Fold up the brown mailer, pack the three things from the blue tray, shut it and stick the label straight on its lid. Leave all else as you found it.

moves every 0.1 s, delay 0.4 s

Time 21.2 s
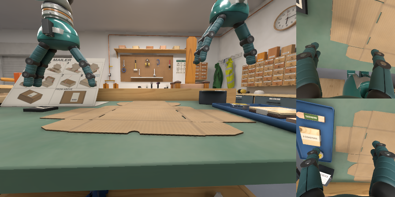C505 R554482322500600500401500490126t500425646i512574647m488574647e617438284 L444498321501600500599499511126t500575645i512426647m488426647e386451276 E494505

hold
R500497500 L500497500
R500490499e501501504 L500490500e500503503
R500481499501500500500e501498507 L500481499501500500500e500502505
R500475500e500491506 L500475500e501495503
R500471499e498486504 L500471500e503489502
R500473499501500500500e498485502 L500472500e504487501
R500478500e499485500 L500477499501500500500e503486499
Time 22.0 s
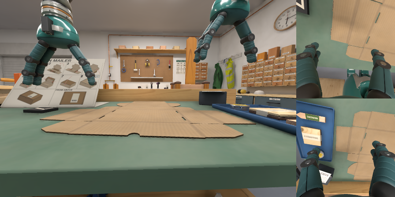C505 R554481321500600501401500490126t500425646i512574647m488574647e617441285 L445497320501600500599499511126t500575645i512426647m488426647e386453276 E494505

R500480500e498484500 L500479500e503485498
R500479500e498484500 L500480500e504484498
R500479500e498483499 L500480500e505484498
R500485501499500500500e498485499 L500485500499500500500e505486497
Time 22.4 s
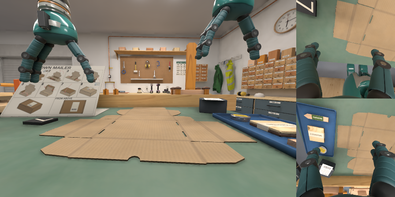C505 R554480320500600502401500490126t500425646i512574647m488574647e617445285 L445496319501600501599499511126t500575645i512426647m488426647e387458276 E494505

R500494502498500500500e498490499 L500495501498500500500e504492497
R500502502e499500502 L500502502e503500499
L500505501499500500500
L500501500
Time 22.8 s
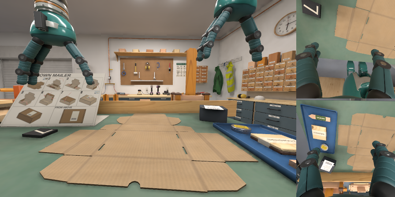C505 R555481318500600503401500490126t500425646i512574647m488574647e616448283 L445497318501600502599499511126t500575645i512426647m488426647e389462273 E494505

hold
hold
R500499500 E502505
E507526
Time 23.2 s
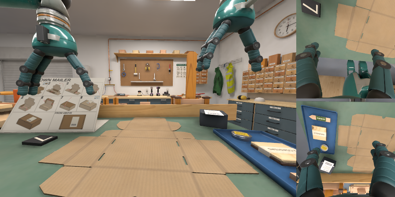C505 R555488318500600500401500490126t500425646i512574647m488574647e616454283 L445504317501600499599499511126t500575645i512426647m488426647e390468272 E494505

E515553
E521572
E521570
E514547
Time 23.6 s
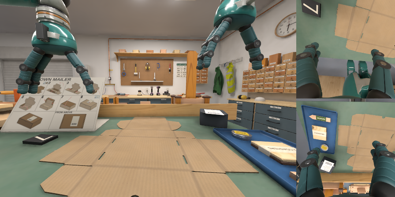C505 R555487318500600501400500490126t500425646i512574647m488574647e616453283 L445503317501600500599499511126t500575645i512426647m488426647e390468273 E495505

hold
hold
hold
hold
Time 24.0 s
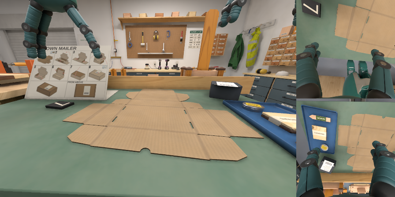C521 R562481312500600501400500498126t500425646i512574647m488574647e620448272 L452497320501600500600499503126t500575645i512426647m488426647e394462280 E499521

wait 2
B499500500
B492503498
B479507495
B465512493
B453516491
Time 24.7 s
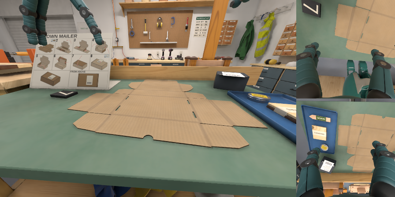C524 R563480311500600501400500499126t500425646i512574647m488574647e620447270 L454496321501600500600499501126t500575645i512426647m488426647e395461281 E500524

B446518489
B443519488
B444519488
B448517489
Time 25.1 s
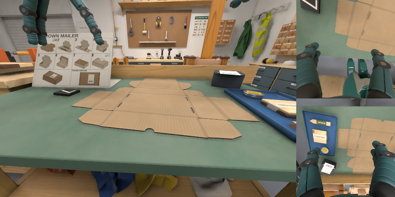C524 R563480311500600500400500499126t500425646i512574647m488574647e619446267 L454496321501600499600499501126t500575645i512426647m488426647e394461278 E500524

B457514491
B469511493
B483506496
hold
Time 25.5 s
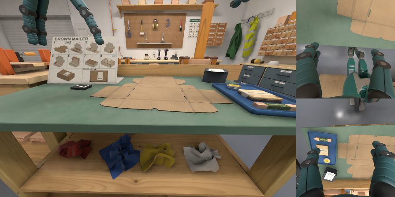C524 R563480311500600501400500499126t500425646i512574647m488574647e620447267 L454496321501600500600499501126t500575645i512426647m488426647e394461279 E500524

hold
hold
hold
hold
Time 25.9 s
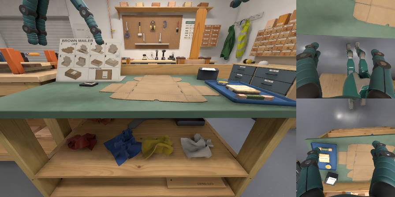C524 R563480311500600501400500499126t500425646i512574647m488574647e620447271 L454496321501600500600499501126t500575645i512426647m488426647e395461282 E500524

hold
hold
hold
Lt500504498i500496498m500496498
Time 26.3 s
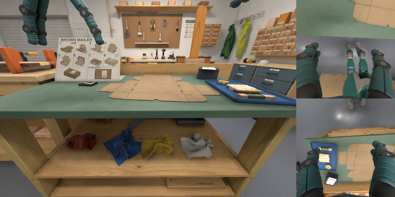C524 R563480311500600501400500499126t500425646i512574647m488574647e620447270 L454496321501600500600499501126t500575645i512426647m488426647e395461281 E500524

Lt500513492i500487493m500487493
Lt500521485i500478487m500478487
Lt500524482i500476484m500476484
Lt500517486i500482487m500482487
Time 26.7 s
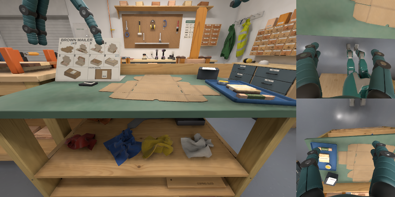C524 R563480311500600501400500499126t500425646i512574647m488574647e620447270 L454496321501600500600499501126t500575645i512426647m488426647e395461281 E500524

Lt500509492
hold
hold
hold
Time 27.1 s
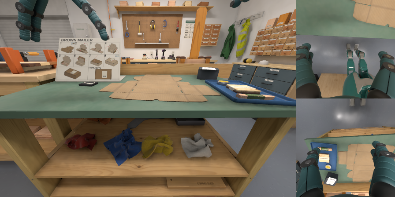C524 R563480311500600501400500499126t500425646i512574647m488574647e620447270 L454496321501600500600499501126t500593633i512408636m488408636e395461281 E500524

Rt500496498i500504498m500504498
Rt500487492i500514493m500514493
Rt500479486i500523487m500523487
Rt500477482i500524484m500524484
Rt500483486i500517487m500517487
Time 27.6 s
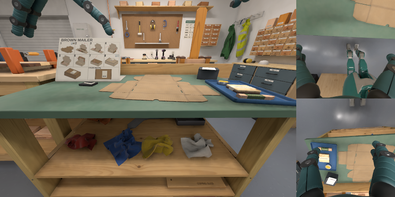C524 R563480311500600501400500499126t500425646i512574647m488574647e620447270 L454496321501600500600499501126t500602625i512399629m488399629e395461281 E500524

Rt500491492
hold
Rt500499499
R500501501500499500500 L500500501
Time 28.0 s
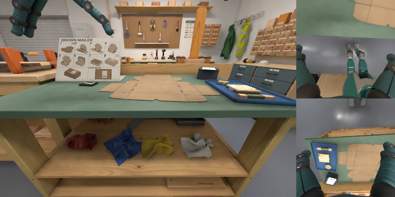C524 R563480311500600501400500499126t500404631i512596634m488596634e620447270 L454496321501600500600499501126t500602625i512399629m488399629e395461281 E500524

R498507512502488500500e497498502 L504504509502500500500e502496501
R495515525504474499500e494501507 L509509520504501499500e506490503
R493521534506464498500e491508513 L512513528505501499500e510490506
R493526538507459498500e491514515 L513515532506501499500e513498509
R493527539508457498500 L514517534507501499500
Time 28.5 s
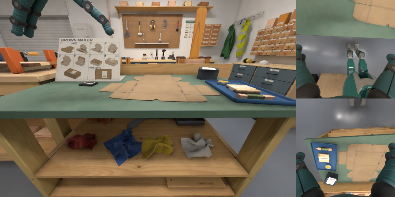C524 R563480311500600501400500499126t500398626i512600630m488600630e620447271 L454496321501600500600499501126t500602625i512399629m488399629e395461281 E500524

R492525537508456496500 L515518533508501498500
R491526534508455494500 L516520533509501498500
R491527531509455493500 L517521533509501498500
R491528530509455492500 L518523533509501498500
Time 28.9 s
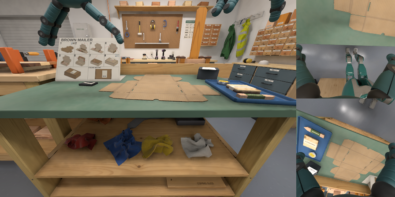C524 R560488324501600508412504453126t500398626i512600630m488600630e617449275 L458501332502600507600498500126t500602625i512399629m488399629e399458284 E500524

R492527530509456490500 L519523532510501498500
R491527529509456489500 L518524532511501498500
R491527528509456488500 L518524532511501498500
R491527527509456486500 L519524532511501498500
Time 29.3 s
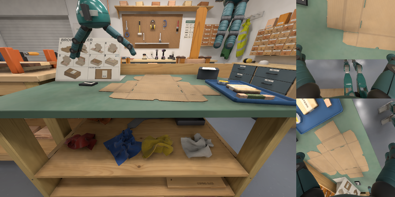C524 R557498338500598517452515413126t500398626i512600630m488600630e613457281 L463508345503598517600497498126t500602625i512399629m488399629e406463289 E500524

R491528527510457485500 L520525532511501498500
R490528528510455482500 L520526532511502498500
R490528528510452479500 L519525531511502498500
R490528528510454478500 L513523523508501499500
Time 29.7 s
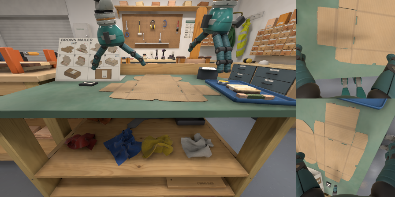C524 R553511353499595530526530408126t500398626i512600630m488600630e609463285 L472519361507594532600495496126t500602625i512399629m488399629e413469293 E500524

R491527526509459480500 L508519514
R493525520507473486500 L504516508
R497523514504488494500 L501515505
R499522508 L499515503
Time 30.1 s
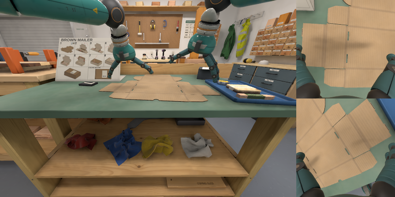C524 R549522363499591541578526443126t500398626i512600630m488600630e604469289 L479529374509589545599493492126t500602625i512399629m488399629e422477296 E500524

R501521506500500500500 L499514502
R501519504 L499512501
R501516503 L500511501
R500510501m500502499 L500507501
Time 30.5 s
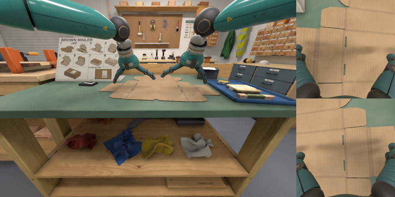C524 R546533373498587550599507491126t500398626i512600630m488600630e598474292 L483537380510587549599493491126t500602625i512399629m488399629e427481297 E500524

Rm500501499
hold
hold
R501504494 L497503495
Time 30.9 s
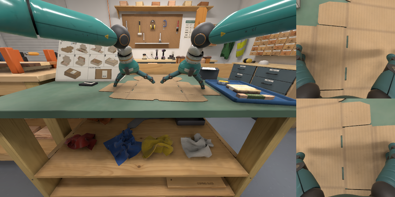C524 R546541376499586550599507492126t500398626i512600630m488601629e596478293 L482542381510586550599494491126t500602625i512399629m488398629e428484297 E500524

R499502487500500503500 L496503487
R497502477 L493503477500498497500
R494502468500500503500e519496490 L490502467
R491503459500499503500e520495489 L487503455499497498500
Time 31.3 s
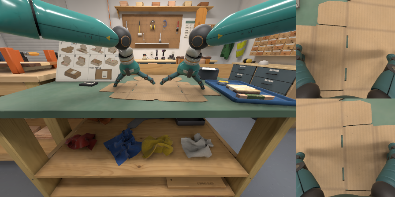C524 R545542376500586550600504492126t500398626i512600630m488603628e595479293 L482543381508586550599495491126t500602625i512399629m488398628e429484297 E500524

R489503452500497503500 L485503445499496498500m500499499
R488503449499496502500 L484503439500494498500
R488503451499495502500 L484503439500493498500
R490503459499495502500 L486503446499493498500m500498499
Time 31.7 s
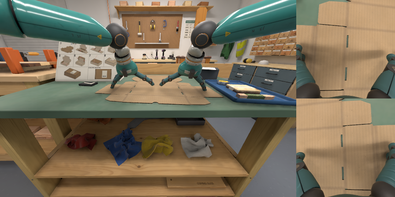C524 R544542368499586550600505493126t500398626i512600630m488602629e600477291 L480543372509586550600495492126t500602625i512399629m488398629e420483294 E500524

R492503468499495502500m500501499 L488503456499493499500
R494503477499497502500 L491503468499494499500m500498499
R496503484499498502500m500502499 L494503478499496498500
R499503491 L496502488
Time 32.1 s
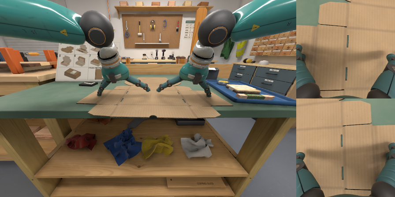C524 R538542348496586551600505500126t500398626i512600630m488602629e607476287 L475543348506586551600494498126t500602625i512399629m488399629e404483288 E500524

L497502495499498499500
Lm500501499
Lm500501499
R502501499499501503500t500504504i500495503m500494504 L499501498499499499500
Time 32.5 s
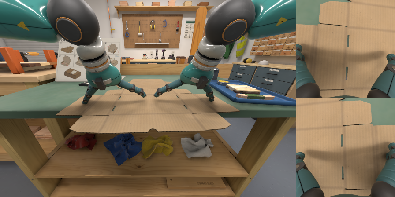C524 R535542338492586550600505507126t500398626i512600630m488602628e609476285 L472543333503586551600494505126t500602625i512399629m488396628e399484284 E500524

R505491499498501504500t500512510i500487508m500486509 L500492492495500501500
R508479500497501507500t500512510i500487508m500486509 L501484483490501504500
R509471509496502511500t500514510i500488508m500488507 L501485468486501505500m500496497e505482505
R511469521494505515500t500513509i500488508m500491506 L501495454483500504500
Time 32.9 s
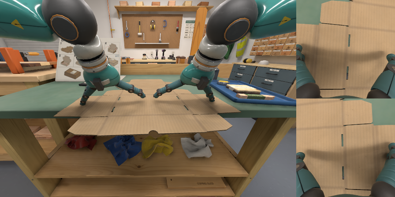C524 R535542337492586550600505507126t500398626i512600630m488604628e609476285 L471543332502586550600495506126t500602625i512399629m488398629e399484284 E500524

R514470537492509522500t500512508i500488508m500488508 L501504449482499503500
R517472548490512529500t500510507i500488507m500488508 L502511452483499503500
R521477551491512532500t500510504i500488504m500487507 L502515466488500502500
R522482548493509533500t500510503i500488502m500487504 L501517481492500501500
